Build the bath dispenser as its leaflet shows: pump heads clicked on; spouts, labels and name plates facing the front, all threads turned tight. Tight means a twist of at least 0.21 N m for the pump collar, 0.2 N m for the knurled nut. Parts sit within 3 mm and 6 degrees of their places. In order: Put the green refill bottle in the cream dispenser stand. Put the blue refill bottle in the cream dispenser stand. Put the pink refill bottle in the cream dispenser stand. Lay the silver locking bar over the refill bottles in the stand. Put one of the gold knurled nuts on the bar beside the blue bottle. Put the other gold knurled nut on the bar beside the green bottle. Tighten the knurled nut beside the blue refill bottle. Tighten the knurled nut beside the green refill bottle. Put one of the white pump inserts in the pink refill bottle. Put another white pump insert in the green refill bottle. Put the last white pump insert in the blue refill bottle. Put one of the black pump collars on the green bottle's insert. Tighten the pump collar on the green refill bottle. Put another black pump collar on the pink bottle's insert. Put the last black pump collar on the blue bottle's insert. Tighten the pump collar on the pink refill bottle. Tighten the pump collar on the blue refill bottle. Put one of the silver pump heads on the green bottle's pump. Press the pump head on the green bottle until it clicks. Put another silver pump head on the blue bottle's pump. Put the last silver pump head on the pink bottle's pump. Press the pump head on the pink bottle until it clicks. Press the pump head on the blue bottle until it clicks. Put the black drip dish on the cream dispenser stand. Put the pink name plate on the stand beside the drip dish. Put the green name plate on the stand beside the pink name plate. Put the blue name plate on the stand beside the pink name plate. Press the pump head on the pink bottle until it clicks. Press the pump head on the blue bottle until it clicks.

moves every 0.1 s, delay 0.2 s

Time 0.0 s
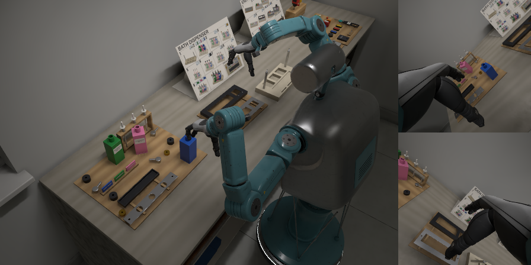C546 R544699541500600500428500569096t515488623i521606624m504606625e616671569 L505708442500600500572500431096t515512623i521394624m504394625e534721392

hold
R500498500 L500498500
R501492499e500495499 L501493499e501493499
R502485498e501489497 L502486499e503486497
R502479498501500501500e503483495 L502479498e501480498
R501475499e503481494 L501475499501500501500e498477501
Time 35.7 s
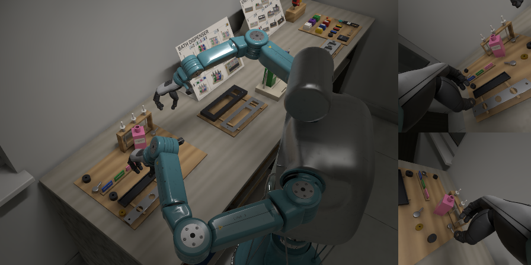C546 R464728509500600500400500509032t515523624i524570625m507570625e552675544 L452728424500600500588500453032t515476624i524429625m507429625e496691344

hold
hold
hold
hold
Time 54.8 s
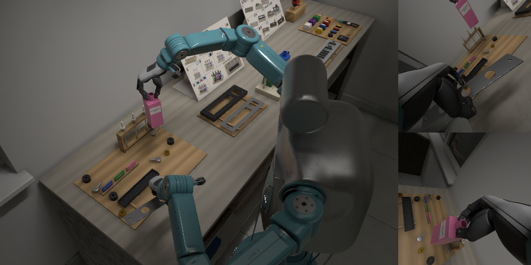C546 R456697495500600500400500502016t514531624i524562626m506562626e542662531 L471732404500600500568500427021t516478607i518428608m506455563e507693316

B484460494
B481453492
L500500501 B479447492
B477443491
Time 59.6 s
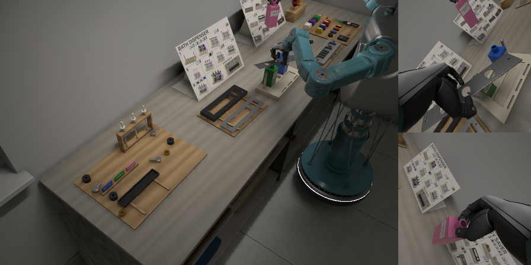C546 R602697693500600500403500523016t515531624i524562626m507562625e694662710 L597732601500600500551500414021t517478607i518428608m506455563e614693508

R504494458500489500500
R504495451500487500500
R504497447500486501500
R505500445499486501500
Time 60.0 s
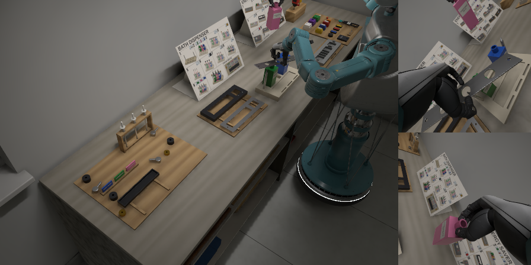C546 R603695679500600500401500512016t515531624i524562626m507562625e692661709 L597732601500600500551500414021t517478607i518428608m506455563e614693508

R505503445499486500500
R505507446500486500500
R505513448500486500500e485499485
R504520451499486500500
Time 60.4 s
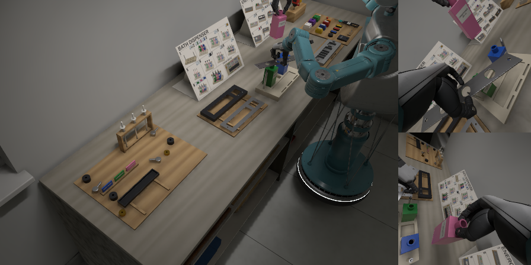C546 R605695656499600500400499491016t515531624i524562626m507562625e687660704 L597732601500600500551500414021t517478607i518428608m506455563e614693508

R504529456499486501500
R503538464499486501500t502514495m499497499
R502546476499487500500
R501551487499489500500
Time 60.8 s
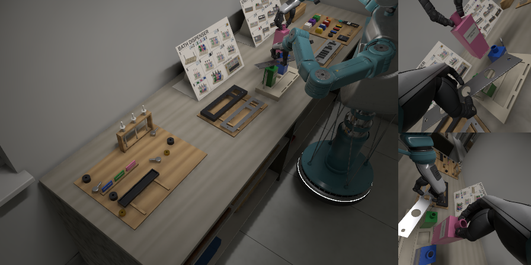C546 R606705636498600499404498471016t515531624i524562626m507562625e680662698 L597732601500600500551500414021t517478607i518428608m506455563e614693508

R501553495500493500500
R501552499
R500544500
R500534500
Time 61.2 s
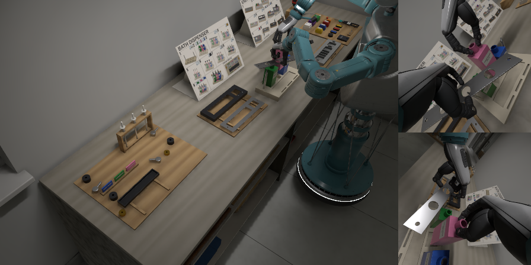C546 R606727631499600499409498458016t515531624i524562626m506562625e675673698 L597732601500600500551500414021t517478607i518428608m506455563e614693508

R500520500
R500508500
hold
hold
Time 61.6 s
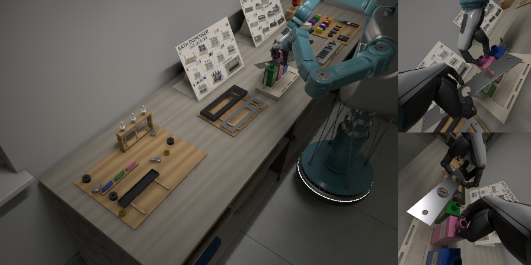C546 R606740631499600499409498458016t515531624i524562626m506562625e674681698 L597732601500600500551500414021t517478607i518428608m506455563e614693508

Rt501514496
hold
hold
hold
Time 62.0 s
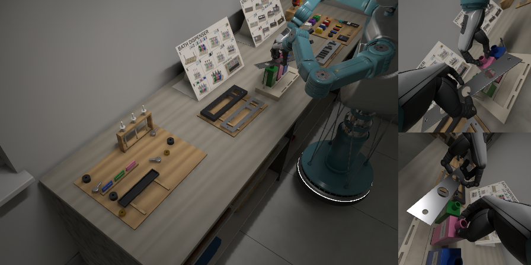C546 R606740631499600499409498458016t514531624i524562626m506562625e674682698 L597732601500600500551500414021t517478607i518428608m506455563e614693508

hold
hold
R500500499
Re499497498
hold
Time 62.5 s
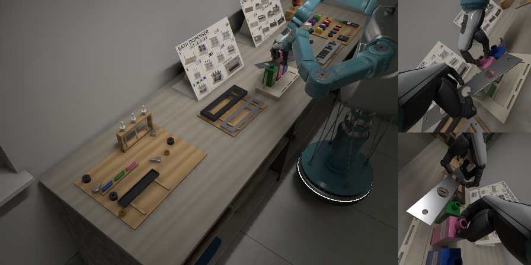C546 R606740631499600499409498458016t514531624i524562626m506562625e674682698 L597732601500600500551500414021t517478607i518428608m506455563e614693508

hold
R500500500499500502500
R500500500498501503500
hold
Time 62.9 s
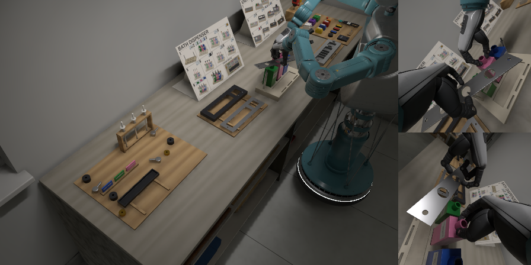C546 R606740631499600499409498458016t514531624i524562626m506562625e674681698 L597732601500600500551500414021t517478607i518428608m506455563e614692508

hold
hold
hold
R501500500499500501500
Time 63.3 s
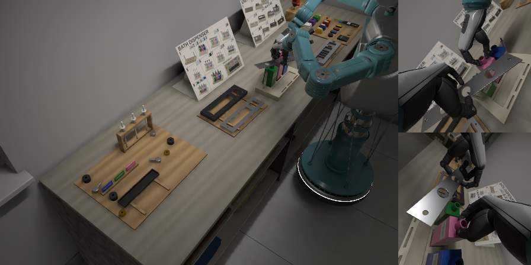C546 R606740631496600497409495459016t514531624i524562626m506562625e675682699 L597732601500600500551500414021t517478607i518428608m506455563e614692508

R501501500
R500503500
R500505500
R500506500
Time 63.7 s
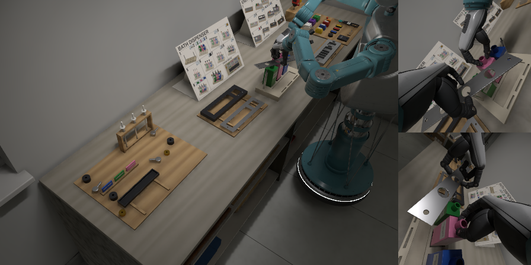C546 R606740631495600496409494459016t514531624i524562626m506562625e675682700 L597732601500600500551500414021t517478607i518428608m506455563e614692508

R500506500
R500506500
R500500500
hold
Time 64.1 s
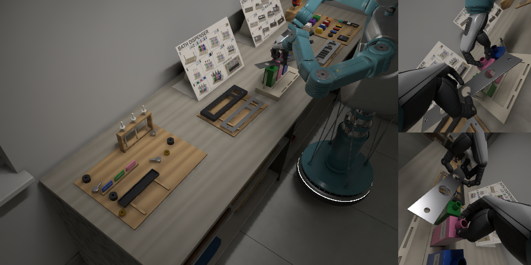C546 R606742631495600496409494459016t514531624i524561626m506562625e675683700 L597732601500600500551500414021t517478607i518428608m506455563e614692508

hold
hold
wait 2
R500497500
R500494500
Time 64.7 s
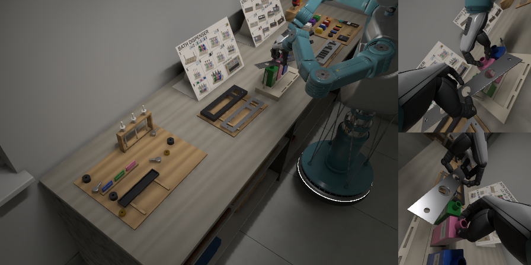C546 R606742631495600496409494459016t514531624i524561626m506562625e675683700 L597732601500600500551500414021t517478607i518428608m506455563e614692508

R500494500
hold
hold
hold
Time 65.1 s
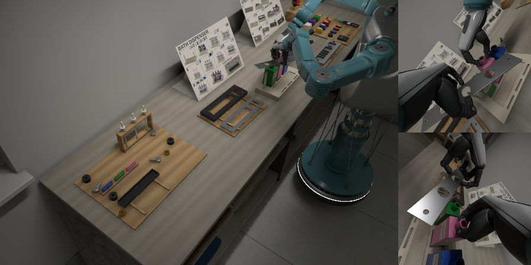C546 R606740631495600496409494459016t514531624i524561626m506562625e675682700 L597732601500600500551500414021t517478607i518428608m506455563e614692508

hold
R500500500501500499500
R500502500
R500504500501500499500 Lt500484493
R500505500
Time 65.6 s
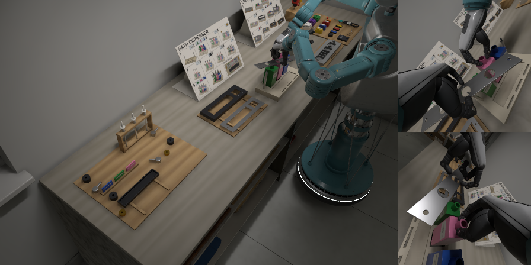C546 R606740631496600497409495459016t514531624i524561626m506562625e675682699 L597732601500600500551500414021t517478607i518428608m506455563e614692508

R500505500
R500506500
R500506500
R500506500
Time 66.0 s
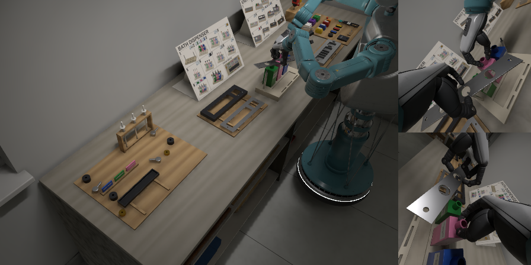C546 R606742631497600498409496459016t514531624i524561626m506562625e674683699 L597732601500600500551500414021t517478607i518428608m506455563e614692508

R500506500
R500506500
R500506499
R500505499
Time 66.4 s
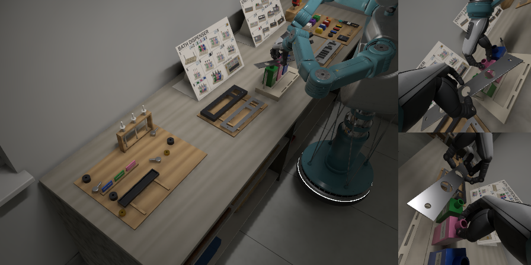C546 R606745631497600498409496459016t514531624i524561626m506562625e674684699 L597732601500600500551500414021t517478607i518428608m506455563e614692508

hold
R500500500
hold
R500500500
hold
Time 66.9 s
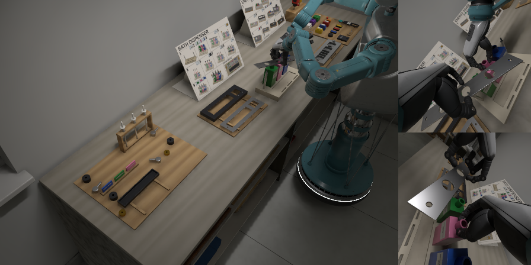C546 R606746630497600497409496459016t514531624i524561626m506562625e674685699 L597732601500600500551500414021t517478607i518428608m506455563e614692508

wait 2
Rt502510497i499492497m500498499
Rt501503499i500498499m500499500
Rt500499500i500501500m500501500
Rt500499500i499501500m500502500
Rt500498500i499502500m500503500
Rt500498500i500502500m500503500
Rt500494500i500508500m500506500
Rt501494500i500507500
Rt501496500i500505500
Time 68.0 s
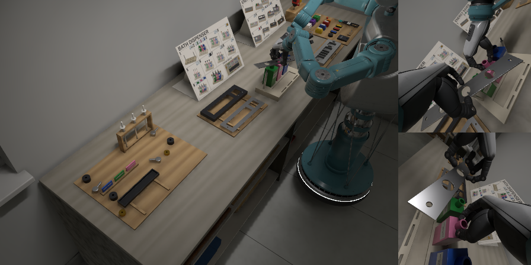C546 R606746630497600497409496459022t514528624i524565626m506566625e674685699 L597732601500600500551500414021t517478607i518428608m506455563e614692508

hold
Rm501501500
hold
R500497500
R501487500
R501477504500501500500 L501499502500499500500
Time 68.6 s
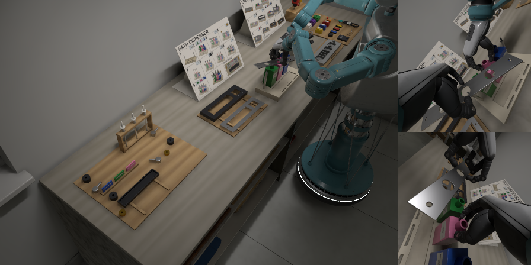C546 R606746630497600497409496459033t514523624i524571626m507571625e674685699 L597732601500600500551500414021t517478607i518428608m506455563e614692508

R502474518500505500500 L503496511501496499500
R503477533500509499500 L506494522502493498500
R504482544500511499500 L509493534502489497500
R504487548501511499500 L511493541503487497500t501485495
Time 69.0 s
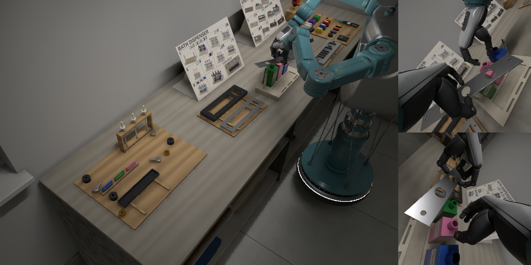C546 R607737635496600498407496464033t514523624i524571626m507571625e676681701 L598731604501600501555500416021t517478607i518428608m506455563e614692509

R505491549501511499500 L512497545504486497500
R505492549501512499500 L512504543504485497500
R504493550501512498500 L510517535504486497500e495509537
R504494549500511498500 L507528524504488497500e499514525
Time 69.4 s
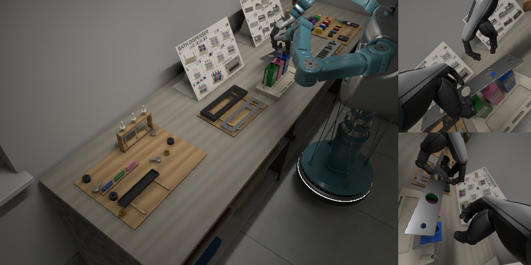C546 R609732656498600499402497479033t514523624i524571626m507571625e686678710 L603730621506600506570500428021t517478607i518428608m506455563e608693526

R504495548500511499500 L504531512503493498500
R504495546501511499500 L502526504
R504496538501509499500 L500515500
R503497528501506499500 L500506499
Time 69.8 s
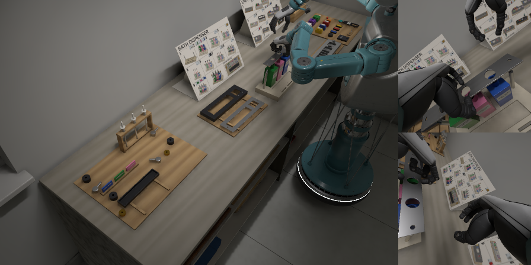C546 R611729677499600499400499496033t514523624i524571626m507571625e697677717 L606741630508599511579500439021t517478607i518428608m506455563e607699538

R502499516500503500500e507498503
R500500505500501500500e501497500
R500500500
hold
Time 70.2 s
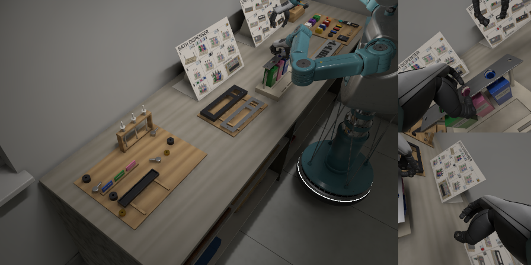C546 R613728687500600499400500504033t514523624i524571626m507571625e702677719 L606744630508599511579500439021t517478607i518428608m506455563e607701537

hold
L500500500
L500501500500499501500
L500501500502497502500
L501502500
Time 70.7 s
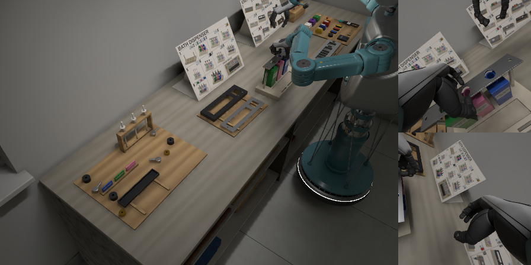C546 R613728687500600500400500504033t514523624i524571626m507571625e702676719 L606744630508599511579501439021t517478607i518428608m506455563e607701537

L500504499501499501500
L500506500
L500506500
L500506500
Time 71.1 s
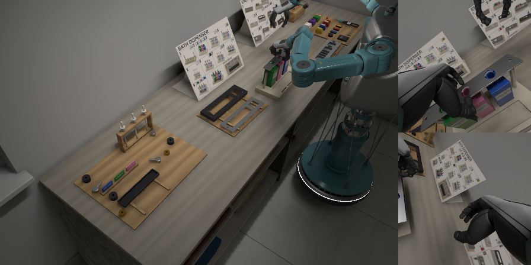C546 R613728687500600500400500504033t514523624i524571626m507571625e702676719 L606745630506599514581504441021t517478607i518428608m506455563e608703537

L500506500
L500506500
L500505500
L500505500
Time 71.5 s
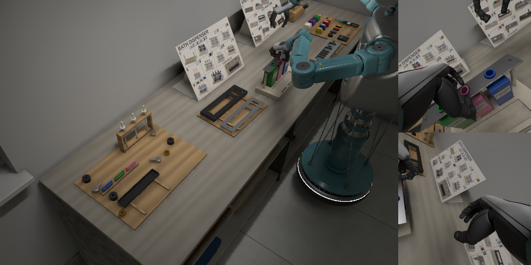C546 R613728687500600500400500504033t514523624i524571626m507571625e702676719 L606748630506599514581504441021t517478607i518428608m506455563e608704537

L500505500
L500506500
L500506500
L500504500
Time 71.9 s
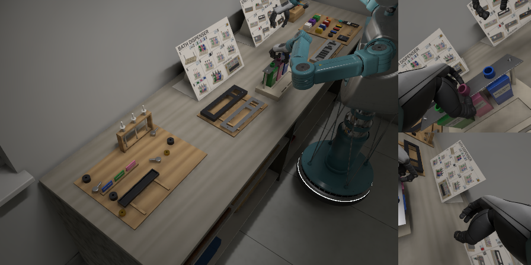C546 R613728687500600500400500504033t514523624i524571626m507571625e702676719 L606750630506599514581504441021t517478607i518428608m506455563e608706537

L500500500
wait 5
Lt502486495
Lt501493498i501507498
Lt500501500i500500501
Li500499500
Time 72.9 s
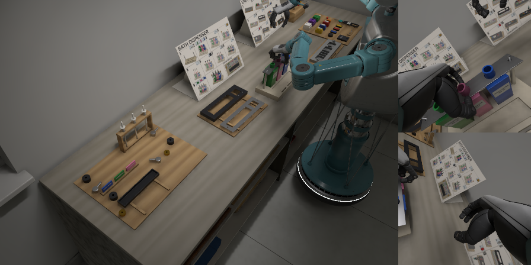C546 R613728687500600500400500504033t514523624i524571626m507571625e702676719 L606751630506599514581504441021t517478607i518428608m506455563e609706537

Lt499502500i499498500
Lt499503500i499497499
Lt499506500i499494499m500501503
Lt499508504i499492503m500500506
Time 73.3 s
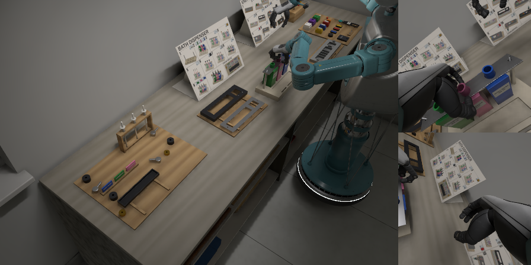C546 R613728687500600500400500504033t514523624i524571626m507571625e702676719 L606751630506599514581504441022t517478607i517427609m506455563e609706537

Li499494504m500501504
Lm500500508
Lt500503503
Lt500504502i499500500m500500502
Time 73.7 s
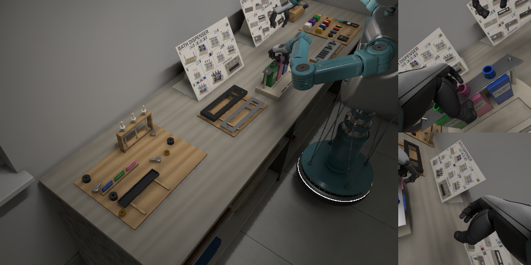C546 R613728687500600500400500504033t514523624i524571626m507571625e702676719 L606751630505599514581504441032t515485609i516419611m506456568e609706537

L501502500t500502501m500500503
L501495499t500500499m500499504
L501483499m500500505
L492473494498500501500
